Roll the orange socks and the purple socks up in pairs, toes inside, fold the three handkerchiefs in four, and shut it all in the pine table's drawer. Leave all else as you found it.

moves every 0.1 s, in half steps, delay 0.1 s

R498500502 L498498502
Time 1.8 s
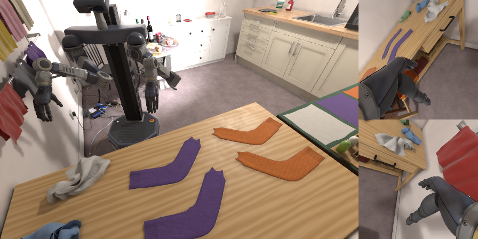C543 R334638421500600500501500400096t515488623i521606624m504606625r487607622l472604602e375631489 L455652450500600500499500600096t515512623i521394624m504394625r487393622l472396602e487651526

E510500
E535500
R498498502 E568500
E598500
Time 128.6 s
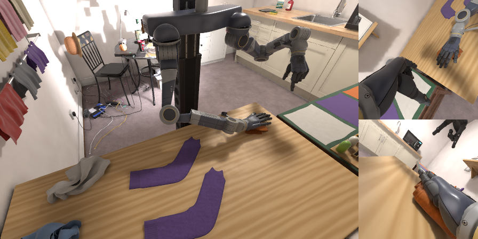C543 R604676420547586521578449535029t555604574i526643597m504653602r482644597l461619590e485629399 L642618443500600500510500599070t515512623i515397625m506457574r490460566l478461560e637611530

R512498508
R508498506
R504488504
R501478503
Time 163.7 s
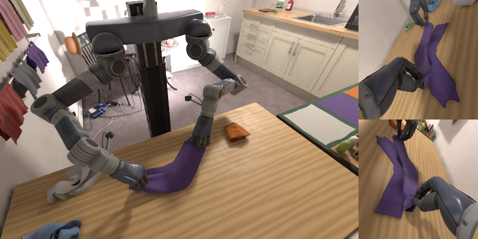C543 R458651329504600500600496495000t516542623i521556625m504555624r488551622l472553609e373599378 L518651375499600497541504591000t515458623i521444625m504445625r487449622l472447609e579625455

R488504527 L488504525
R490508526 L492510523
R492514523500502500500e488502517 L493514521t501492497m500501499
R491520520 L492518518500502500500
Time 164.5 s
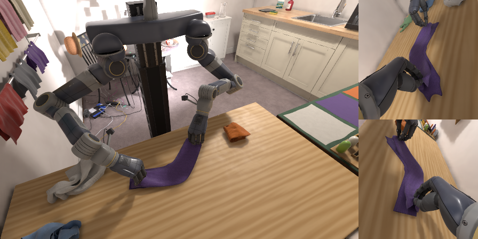C543 R454657338504600500600496494000t516542623i521556625m504555624r488551622l472553609e368603387 L514657383499600497543503590000t515458623i521444626m504446624r487450622l473448609e576629464

R496516509 L495516511
R498516510 L496516509
R499514508 L499516508i500507497r500501500
R498512505 L499514506
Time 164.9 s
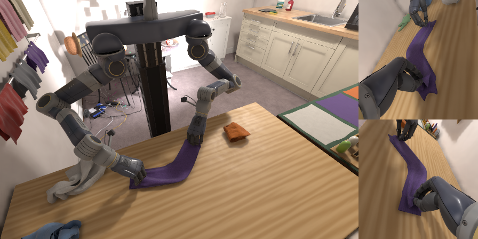C543 R453661340504600500600496494000t516542623i521556625m504555624r488551622l472553609e368605389 L513661385499600497543504590000t515458623i521444626m504446624r487450622l473448609e575630467

R498508504
hold
hold
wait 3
L503500503
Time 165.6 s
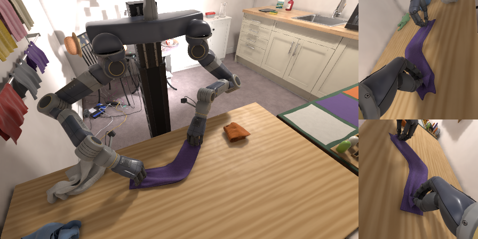C543 R453662340504600500600496494000t516542623i521556625m504555624r488551622l472553609e368606390 L513662386499600497543503590000t515458623i522445625m504446624r487450622l473448609e575631468

hold
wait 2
R498500504 L501500503
R497500507 L499502506
R498500510 L499502508
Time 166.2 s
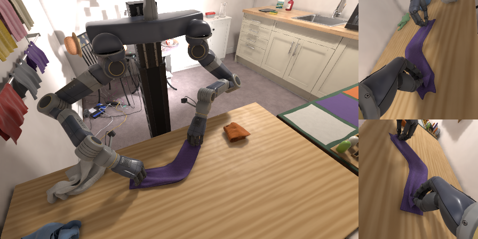C543 R452662340504600500600496494000t516542623i521556625m504555624r488551622l472553609e367606390 L514662386499600497543503590000t515458623i522445625m504446624r487450622l473448609e575631469

R499500508 L499500508
R497502507 L499500506
R497502507 L499502506
R498500505t500504499i499496499r500501500l500501500 L499502506t501496499i499505498r500498500l500499500
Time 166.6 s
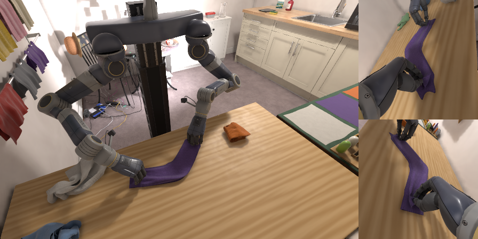C543 R452663342504600500600496494000t516542623i521556625m504555624r488551622l472553609e367606392 L513663387499600497543504590000t515458623i522445625m504446624r487450622l473448609e575631470

R498498504t500497501i499500500m500503501r500506500l500506500 Lt500503500i499500499m500497500r500493500l499494500
Rt499493501i500502500m500504501r500508500l499507500 L502498505t500507501i499497500m500495501r500490500l500493500
R499498502t500491501i500505500m500506501r500508500l500507500 Lt500509501i500495500m500494501l499492500
R497498501t500492501r500506500l500506500 L502500505t500508502i500494501m500495501r500494500l500493500
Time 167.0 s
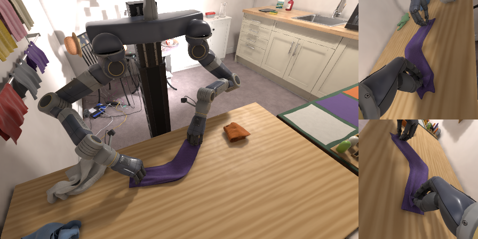C543 R451663342504600500600496494002t515540623i521556625m504557625r488556622l472558609e367606392 L514663388499600497543504590002t515460623i521444625m504443625r487445622l472443609e575630471

Ri500504500m500504500r500504500l501505500 L500500504t500506501m500496500r500495500l500494500
Rt500496500i500503500m500504500r500504500l501505500 L500498504t500504500i500496500m500497500r500496500l501495500
R497498503t500496500i500504500m500504500r500504500l500504500 Lm500497500r500497500
Rt500496500i500504500m500504500r500504500l500504500 L503500503t500503500i500496500m500496500r500496500l500496500
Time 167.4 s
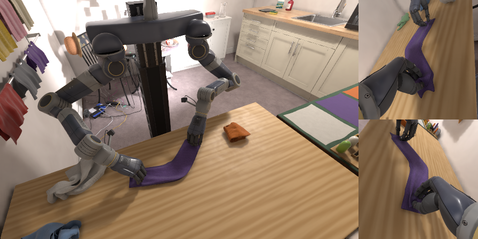C543 R451663342504600500600496494015t515532624i521562625m504562625r488563622l473565609e366606392 L514663388499600497543504590016t515469625i521438626m504438625r487437622l472435609e575630471

L502500505
hold
Rt500497500i500503500m500503500r500503500l500503500 Lt500504500i500497500m500497500r500497500l500497500
R497498501t500497500
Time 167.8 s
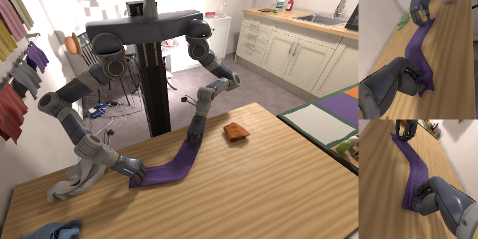C543 R451663342504600500600496494022t515528624i521566625m504566625r488566622l472568609e366606393 L514663389499600497543503590022t515472625i521434626m504434625r487434622l472432609e576630472

Re499492497 L501498503
hold
Rt500497500i500502500m500502500r500502500l500502500 L501498503
R499494502 L501492503
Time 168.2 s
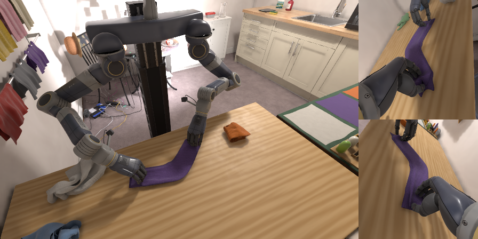C543 R450663342504600500600496494027t515526624i521568625m504569625r488569622l472571609e366605393 L514663389499600497543504590028t514475624i521432626m504432625r487431622l472429609e576629472

R500486500t500496500i500504500m500503500r500503500l500504500 L501484503
R500474500 L501474503
R499466502t500496500i500504500m500504500r500504500l500504500 L501470503
R497462503 L500474504
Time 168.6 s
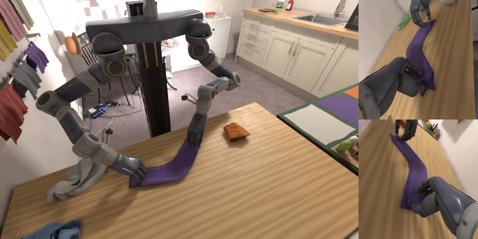C543 R450660342504600500600496494034t515522624i521572625m504572625r488572622l472575609e366604392 L514660389499600497543504590028t514475624i521432626m504432625r487431622l472429609e576629471

R496458500500502500500t500497500i500503500m500503500r500503500l500503500 L500480504
R494456499499514502500e488472501 L501488503
R489452495499526502500t500497500i500502500m500502500r500502500l500502500e483466508
R483446490501530503500e482464510
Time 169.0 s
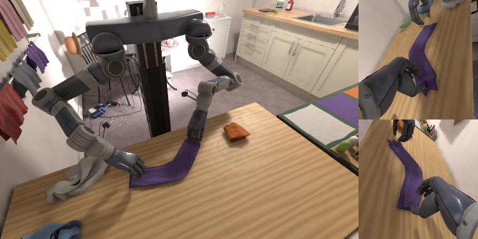C543 R449651342503600500599497490041t515519624i521575625m504575625r487575622l472578609e364600393 L514655389499600497543504590028t514475624i521432626m504432625r487431622l472429609e577628470

R475440487501532503500t500497500i500502500m500503500r500503500l500502500e481460513
R470434484501532503500i500502500e483456512
R465428480501530503500t500497500i500503500m500503500r500503500l500503500e483454514
R462424476501530503500e486452511
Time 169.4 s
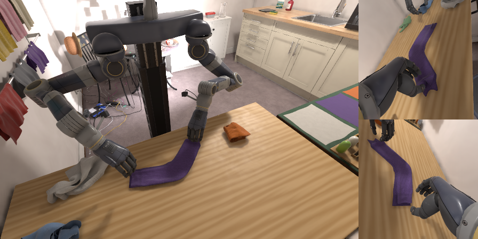C543 R444638339501600500594499467046t515516624i521577625m504578625r487578622l472580609e360591396 L514655389499600497543503590028t514475624i521432626m504432625r487431622l472429609e577629469

R462426476499530502500m500501500e487452514
R475454487500518500500
R493484497
hold
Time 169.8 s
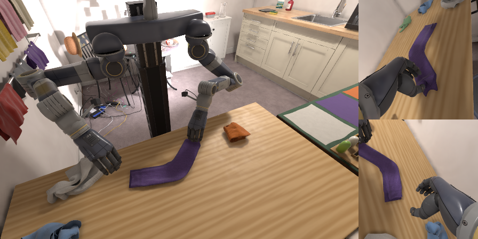C543 R437624334500600500586500449050t514514624i521579625m504580625r487580622l472582609e357582398 L514655389499600497543503590028t514475624i521432626m504432625r487431622l472429609e577629469

hold
L497508501497506501500
L497518501497512503500i500499500m500499500r500499500l500499500
L497520501497514503500
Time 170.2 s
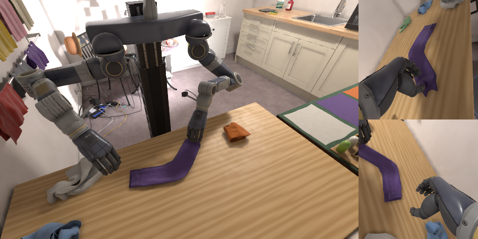C543 R436624334500600500586500449050t514514624i521579625m504580625r487580622l472582609e357582398 L514656389498600496544504590028t514475624i521432626m504432625r487431622l472429609e577628470

L497518501496514500500
L499518502497508501500
L499516502
L499514502
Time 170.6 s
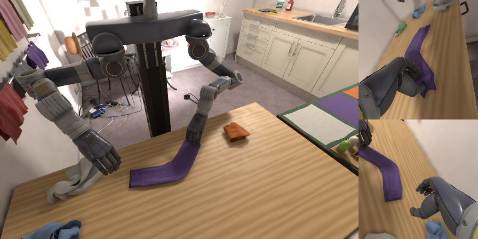C543 R436624334500600500586500449050t514514624i521579625m504580625r487580622l472582609e357582398 L514660389497600494552507585029t514475624i521431626m504431625r487430622l472428609e578627472

L501514503
L501514503
L500512500t501499500i500501500r500503500l500502500
L498506499t501495499i500503499m500501500r500506500l500506500
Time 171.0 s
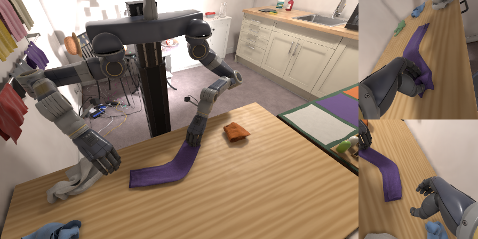C543 R436624334500600500586500449050t514514624i521579625m504580625r487580622l472582609e357582398 L514664389496600494552507585029t514475624i521431626m504431625r487430622l472428609e578627474

L498502499t501490498i500505499m500502500
L497502497t501488497i500506498m500503499
Li500505499r500502500
L498500499i500504500m500502500r500502500l500502500
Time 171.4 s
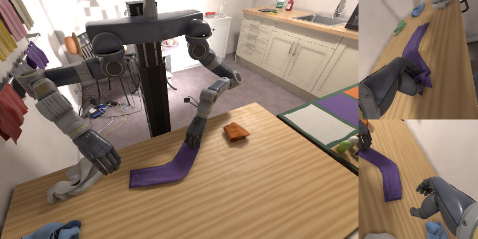C543 R436624334500600500586500449050t514514624i521579625m504580625r487580622l472582609e357582398 L513664388496600494552507585018t515467623i521435625m504433625r487436622l472434609e577628473

L498500499i500503500
L499500497t500498500
L499500497t500497500i500503499m500501500r500502500l500502500
L498500499m500501500
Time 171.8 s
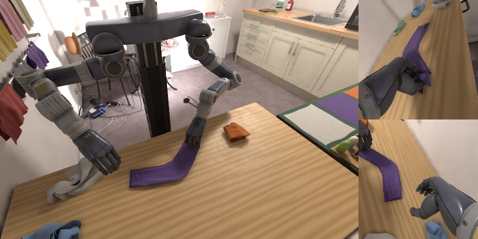C543 R436624334500600500586500449050t514514624i521579625m504580625r487580622l472582609e357582398 L513664387496600494552507585011t516463622i521438624m504436624r487438622l472436609e577628472

Li500502500m500501500
L500500500t500498500i500502500m500501500r500502500l500502500
Lt500498500i500502500m500501500
Lt500497499m500501500
L499500502i500502499m500501500r500501500l500501500
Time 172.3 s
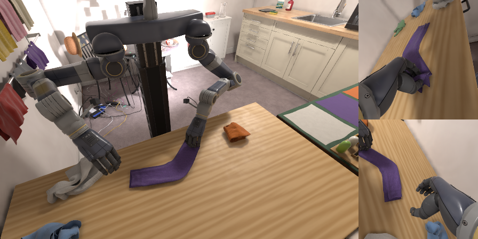C543 R436624334500600500586500449050t514514624i521579625m504580625r487580622l472582609e357582398 L512664387496600494552507585005t516460622i521441624m504438624r487441622l472439609e577629471

Lt500497499m500501500r500501500l500501500
L500500500i500502500
hold
hold
L499500502i500503499m500501500r500501500l501501500
hold
Lt500497499
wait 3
L500490500510502493500
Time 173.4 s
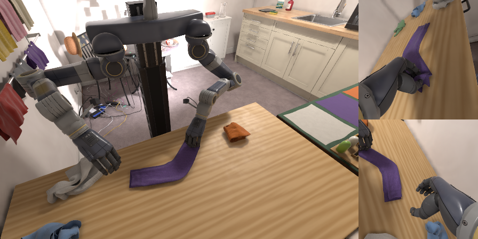C543 R436624334500600500586500449050t514514624i521579625m504580625r487580622l472582609e357582398 L512664386496600494552507585004t516460622i521442624m504440624r487443622l473441609e577629471

L497480497519504487500
L496476494522504486500
L496478494522502486500m500501500
L494480493523502484500
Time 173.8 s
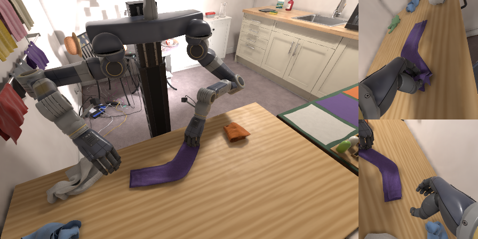C543 R436624334500600500586500449050t514514624i521579625m504580625r487580622l472582609e357582398 L512661386504600506554493584004t516459622i521442624m504440624r487443622l473441609e578627459

L494484493524504485500r500501500
L493486492524502485500
L493488492524500485500l500501500
L492490490524500485500
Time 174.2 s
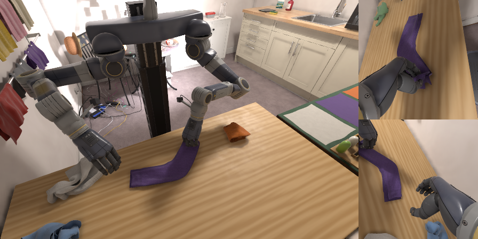C543 R436624334500600500586500449050t515514624i521579625m504580625r487580622l472582609e357582398 L511658385516596523553472580003t516459622i521442624m504440624r487443622l473441609e577621439

L492492488523500484500
L492494488523500484500
L490494489524500485500
L491496487524500485500e465466438
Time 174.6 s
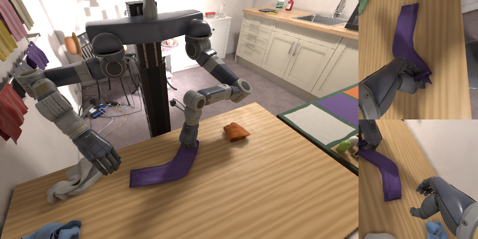C543 R436624334500600500586500449050t515514624i521579625m504580625r487580622l472582609e357582398 L510656382527587540548451573003t516459622i521442624m504440624r488444622l473442609e571615424

L491498487523500484500
L491502487520500485500
L491504487518500489500
L491506487518500490500
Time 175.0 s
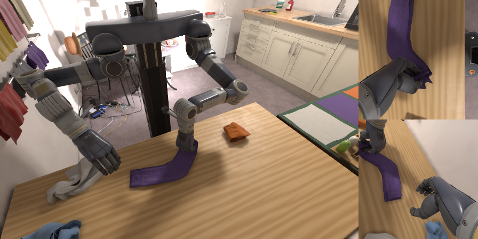C543 R436624334500600500586500449050t515514624i521579625m504580625r487580622l472582609e357582398 L507655380537575555541434562003t516459622i521442624m504440624r488444622l473442609e563609412

L491508487516500490500
L491510487516500490500
L491512487517500488500
L492512488517500488500
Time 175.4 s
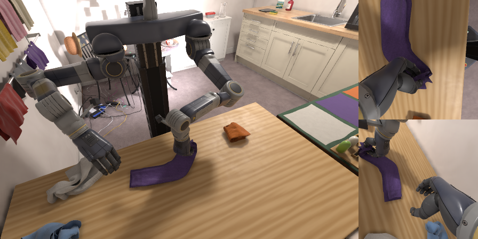C543 R436624334500600500586500449050t514514624i521579625m504580625r487580622l472582609e357582398 L505656377543564564535423553003t516459622i521442624m504440624r488444622l473442609e554606405

L493510490514500489500
L494510493509500495500
L496510494503500499500
L499506497
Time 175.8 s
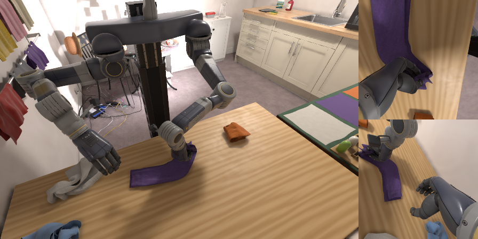C543 R436624334500600500586500449050t515514624i521579625m504580625r487580622l472582609e357582398 L504658374547553571529415544003t515459622i521442624m504440624r488444622l473442609e545605401

hold
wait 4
Lt500498500
L501498503t500499500i500501500
L501496503
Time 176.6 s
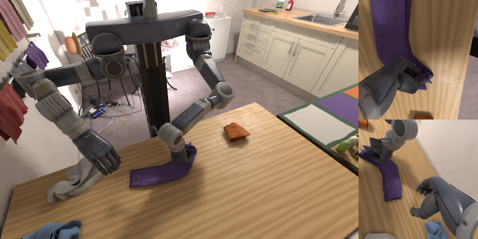C543 R436624334500600500586500449050t514514624i521579625m504580625r487580622l472582609e357582398 L503659373547553571529415544003t515459622i521442624m504440624r488444622l473442609e544605401

L499496502t500503501i500499501m500498501r500497500l500497500
L499496502t500510502i500494501m500494501r500492500l500492500
L500496500t500513502i500491501m500493501r500492499
L500496500i500493500r500492500l500492500
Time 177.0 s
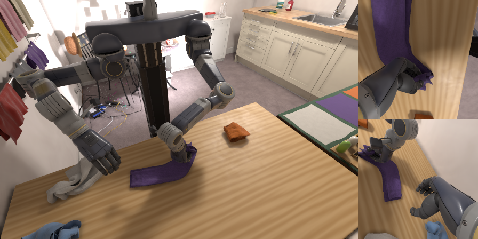C543 R436624334500600500586500449050t515514624i521579625m504580625r487580622l472582609e357582398 L503659373547553571529415544012t515465623i521439625m504437625r487439622l473437609e544605401

L498494499497500503500t500507500i500495500m500497500r500494500l500494500
L497494497493500506500t500504500m500498500
L495494491491500505500
L491492487491500505500i500499500m500498500r500499500l500499500
